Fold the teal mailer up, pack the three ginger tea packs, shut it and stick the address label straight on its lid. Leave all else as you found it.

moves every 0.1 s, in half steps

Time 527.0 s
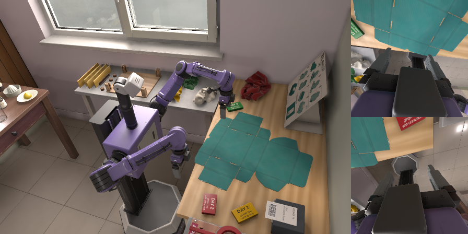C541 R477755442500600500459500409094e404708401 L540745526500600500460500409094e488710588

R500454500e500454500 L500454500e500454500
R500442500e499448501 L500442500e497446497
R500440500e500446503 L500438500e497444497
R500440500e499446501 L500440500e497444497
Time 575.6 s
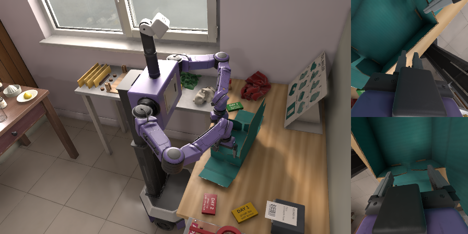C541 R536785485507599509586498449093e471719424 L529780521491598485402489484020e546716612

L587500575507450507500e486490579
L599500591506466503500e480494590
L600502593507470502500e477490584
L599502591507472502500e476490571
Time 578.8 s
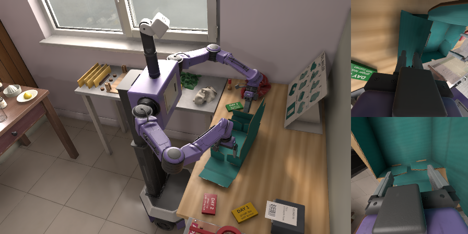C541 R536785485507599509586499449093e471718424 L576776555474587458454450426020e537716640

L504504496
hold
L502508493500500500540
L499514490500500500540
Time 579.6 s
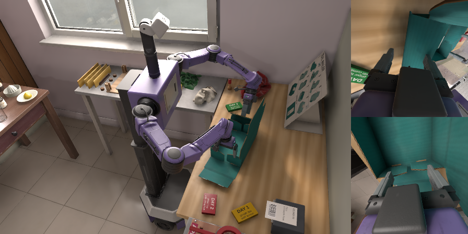C541 R536785485507599509586499449093e471718424 L575779552475587457456450426082e537717639

L472518449501502499500
L469518444506502497500e512508475
L472520447510502493500
L478528455520500489500
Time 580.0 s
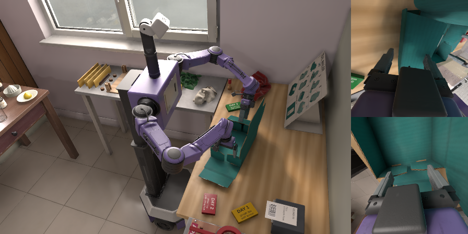C541 R536785485507599509586499449093e471719424 L569782543476588459454453425082e539718635

L486530467529500484500
L494532479533500480500
L499528490535500479500
L504526499535500479500e516488455
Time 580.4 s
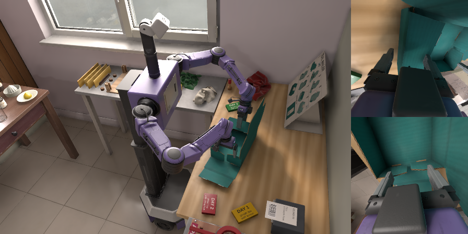C541 R536785485507599509586498449093e471719424 L567787539486596476450472418082e543715627

L507524504536500480500
L511524509536500480500
L512526510528500477500
L511528506509500475500
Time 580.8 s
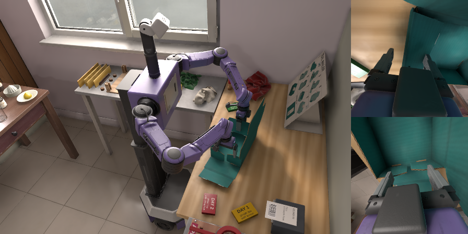C541 R536785485507599509586498449093e471719424 L567790541499600496449496414082e545713619

L508530503495500474500
L507530502487500474500
L507530499484500474500e489520535
L507528499483500473500
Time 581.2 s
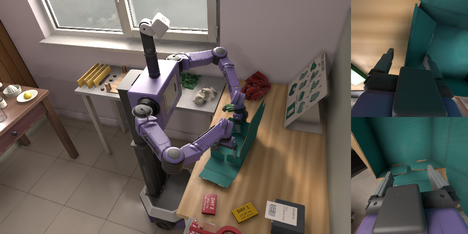C541 R536785485507599509586498449093e471719424 L568795541516598491449500414082e544714623

L506524497485500478500
hold
hold
hold
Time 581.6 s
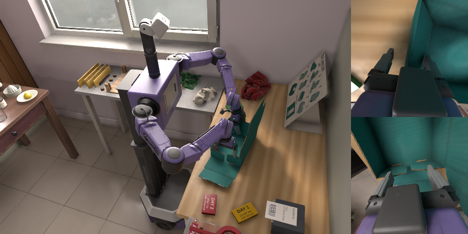C541 R536785485507599509586499449093e471719424 L568798541525596484449500414082e543716627

hold
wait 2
L507504496
L509506495
hold
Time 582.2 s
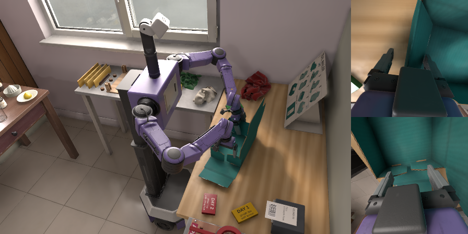C541 R536785485507599509586499449093e471719424 L569798541525596485449500414082e543716627

hold
hold
L506514500500502500460
L506524500500502500460
L506524500501502499460
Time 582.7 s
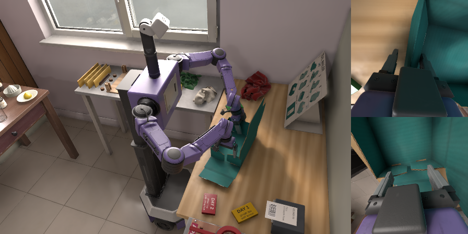C541 R536785485507599509586499449093e471719424 L569800541525596484448499415045e543717626

L506514503501500499460
L506506503501500499463
hold
hold
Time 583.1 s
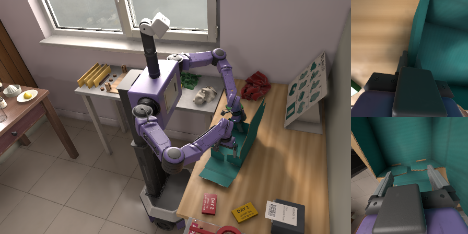C541 R536785485507599509586499449093e471718424 L569801542525596485448500415014e543717626

hold
hold
hold
hold
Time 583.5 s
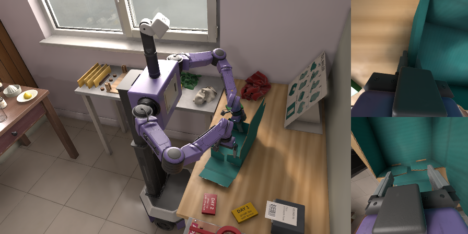C541 R536785485507599509586499449093e471719424 L569801542525596485448500415014e543718626

hold
hold
L502510496499500501506
L502518496
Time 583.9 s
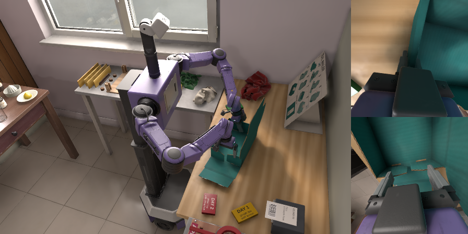C541 R536785485507599509586498449093e471719424 L569801542525596485448500415014e543717626

L502526496
L502534496
L502542496
L502548496
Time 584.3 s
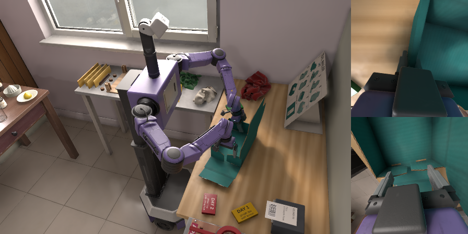C541 R536785485507599509586498449093e471719425 L570801542526595485448500414015e543718626

R502522496 L502548496501500501506
Le499526493
hold
hold
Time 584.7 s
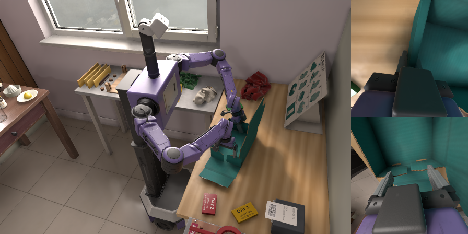C541 R536785485507599509586499449093e471719424 L570802542526596485448501414015e543719626

hold
hold
L502540496
hold
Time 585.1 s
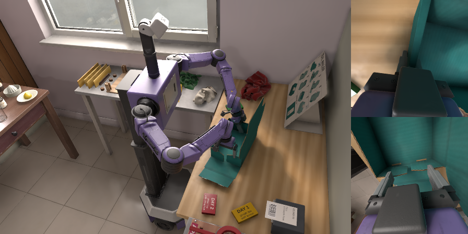C541 R536785485506599509586499449093e471719424 L570802542525596485448500414015e543719626

hold
hold
hold
L502544496499500501529
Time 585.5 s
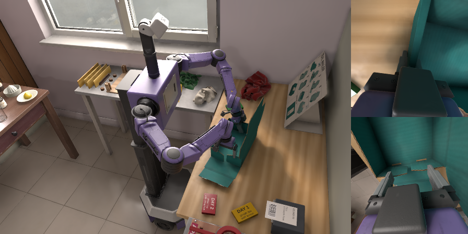C541 R536785485506599509586499449093e471719424 L570802542526596485448500414015e543719626

L502546496
L502546496
hold
hold
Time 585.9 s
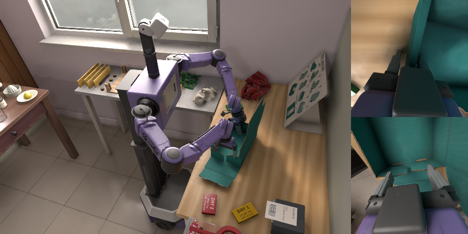C541 R536785485506599509586499449093e471719424 L569803541523596485448499415044e543719626

hold
R506520500 L506530497500500494500
R508514503 L506520497
R508492503 L506518497
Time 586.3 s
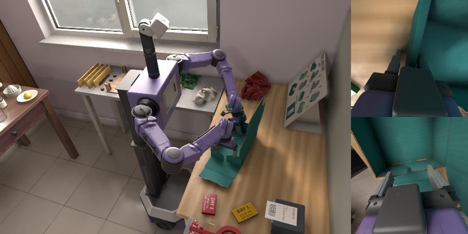C541 R536785485506599509586499449093e472719425 L569803542522596485448499415044e543719626

R506470503e503486500
R491454503e489482491
R477452502
R479470501
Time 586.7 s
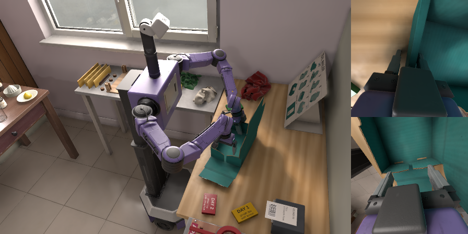C541 R534778486506599509586500449094e471716424 L569803541524596485448500415044e543718626

hold
hold
hold
hold
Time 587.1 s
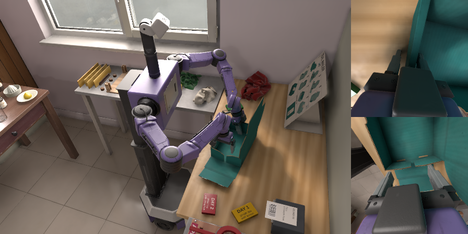C541 R532776486505599509586500449094e470715423 L569803541524596485448500415044e543718626

hold
R506504497
R509506497
hold
hold
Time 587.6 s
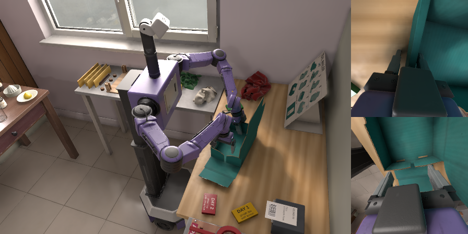C541 R533777486505599509586500449094e470715423 L569803541524596485448500415044e543718626

hold
R503504497503546503460
R503504497505590509460e499490499
R506502497508626512460
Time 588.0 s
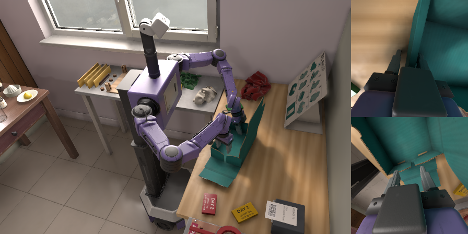C541 R533777486506599509565503424054e470714423 L569803541524596485448500415044e543718626

R503504494508626512465
R490510469505600509500e476486486
R474516440504570507500e444498473
R460522419503548506500e422510466
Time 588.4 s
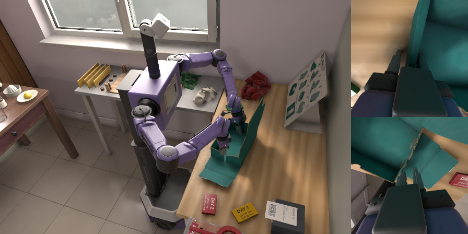C541 R530778480506599509511508401020e466712421 L569803541524596485448500415044e543719626

R456522412501542504500
R456526412501540504500
R458524414501540504500
R459524415501540504500
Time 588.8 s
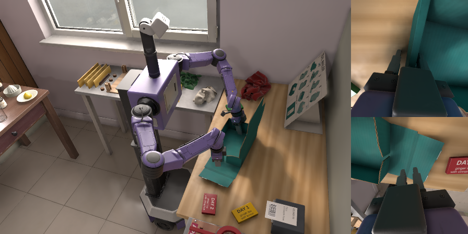C541 R522782464506599508486509401020e451712416 L569803541524596485448499415044e543718626

R459524415500540506500
R460530417500540506500e427508492
R460538419501540504500e434508496
R462552426501538504500e442510499
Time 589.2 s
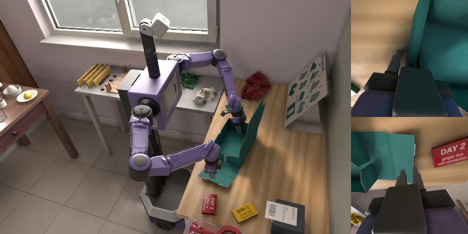C541 R514788450506600508462509408020e438712414 L569803541524596485448500415044e543718626

R465564437501534504500
R477580458501524504500
R492586480501516501500
R511554509509506497500
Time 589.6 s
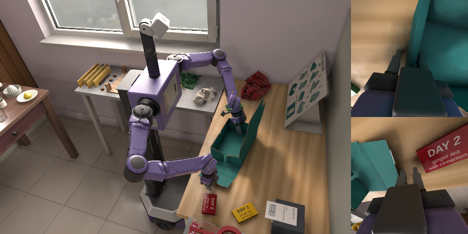C541 R510801443505600508449509415020e433714414 L569803541524596485448500415044e543718626

R523508528516502491500
R527468538526500484500
R527450538533500480500
R532442546536500477500
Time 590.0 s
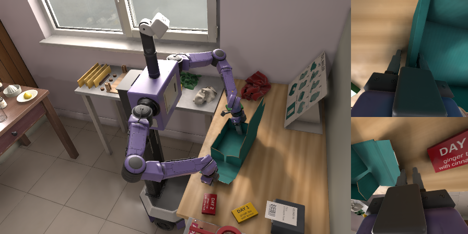C541 R513796449514596524450528418020e431714414 L569803541524596485448500415044e543718626

R538438555535500479500
R542438559527500483500
R542440562522500488500
R543442564516498491500
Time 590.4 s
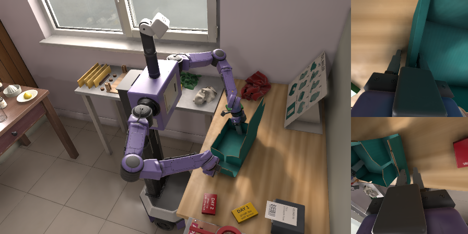C541 R519785459524589539454545424020e430712414 L569803541524596485448500415044e543718626

R546446567513500493500
R547458568e542504499
R547470568504500499500
R534484548
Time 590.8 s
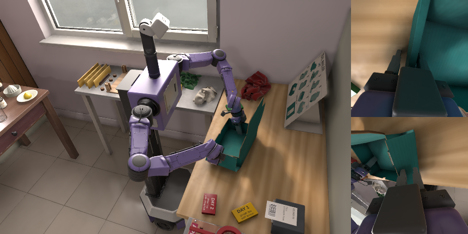C541 R527777471526587542455550426020e437713414 L569803541524596485448500415044e543718626

hold
R507500504
hold
hold
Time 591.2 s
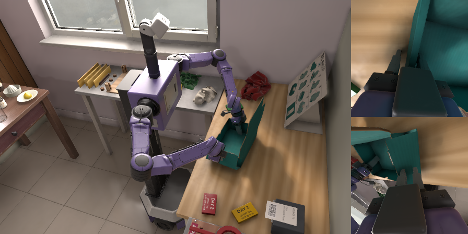C541 R528776473526587543455550426020e440713414 L569803541524596485448500415044e543718626

R507510504500500500540
R508518509500500500540
R511524512500500500540
R512524513500500500522
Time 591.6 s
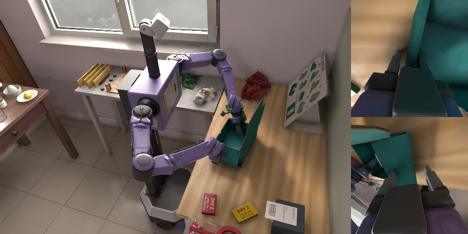C541 R529779474526587543455550426083e441713414 L569803541524596485448500415044e543718626

R522520526
R530518541499500501500
R536518551497500503500
R536520554493498507500
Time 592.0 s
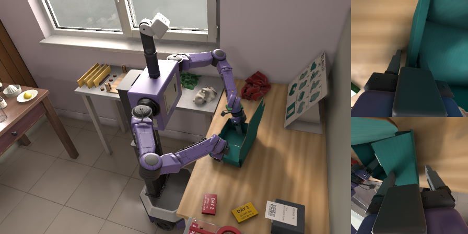C541 R533782482526587542454549426082e448714415 L569803541524596485448500415044e543718626

R532524546485498511500e581508523
R526530536477498516500
R518532522468500519500
R511530512465500521500
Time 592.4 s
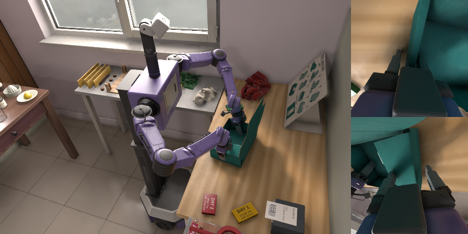C541 R537786488518594529451534420083e463715420 L569803541524596485448500415044e543718626

R506526500465500521500
R502524496465500521500
R498524489465500521500e562486538
R498524486465500519500e554490537
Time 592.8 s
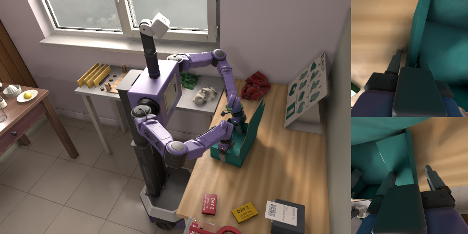C541 R536790487505600508448509415082e475711426 L569803541524596485448500415044e543719626

R498526486470500506500e533500524
R502526490476500489500e518498513
R500532494481500480500e501508501
R503528497484500474500
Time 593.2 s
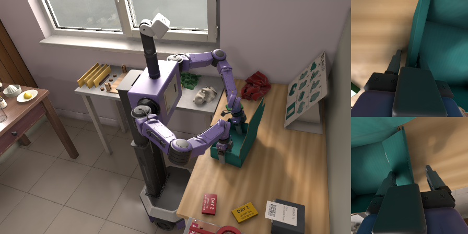C541 R536795486511599493448500415083e480711429 L569803541524596485448500415044e543719626

R503526497484500474500
R502528496484500474500
R503520497489500483500
hold
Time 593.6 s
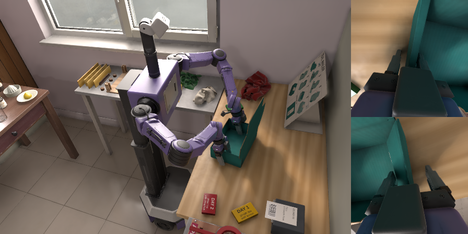C541 R536798485525596485448500415083e480713429 L569803541524596485448500415044e543718626

hold
hold
R504514499499498501460
R504524499500498500460
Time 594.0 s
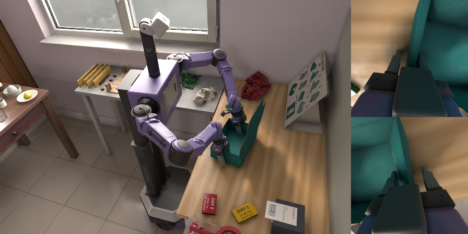C541 R536799486525596485448500414051e480713430 L569803541523596485448500415044e543718625

R503524497500498500460
R502514496500500500460
R502506493499500501473
hold
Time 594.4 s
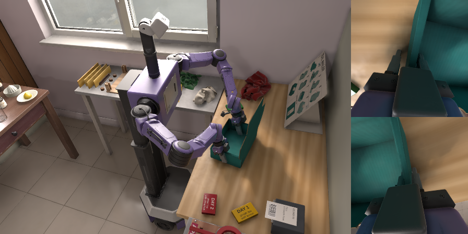C541 R536801485525596485448500415015e480714430 L569803541524596486448500415044e543718625

hold
hold
R506504503
hold
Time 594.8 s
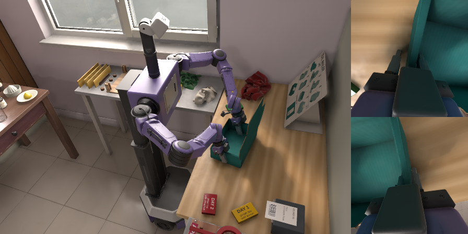C541 R535801485525596485448500414014e480714430 L569803541524596486448500415044e543718625

hold
hold
hold
R504512502500500500506
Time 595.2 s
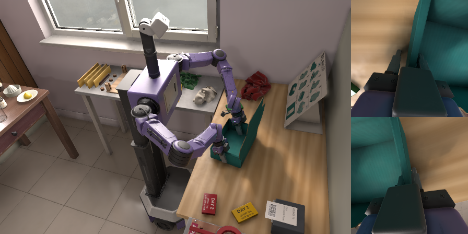C541 R535801485525596485448500414014e480714430 L569803541524596486448500415044e543718625

R504518502
R503526500
R503534500
R503542500
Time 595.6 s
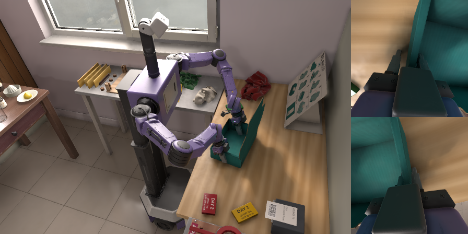C541 R536801485525595484448500414015e480714430 L569803541524596486448500415044e543718625

R503548500
R503548500501500501506
Re500528503
hold
